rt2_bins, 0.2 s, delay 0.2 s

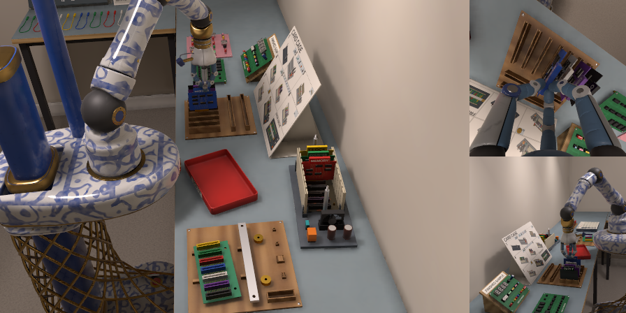R 319 429 125, -2 -8 -100, -1 100 -8, 5, tips 0 -13 147, 6 6 145, -7 6 144. Base. Camera 320 -1063 1003, 5 78 -63, 100 -9 -3

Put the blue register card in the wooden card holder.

0 128 128 124 128 128 128 255 128 128 128 128 128 128 128 128 128 128 128 128
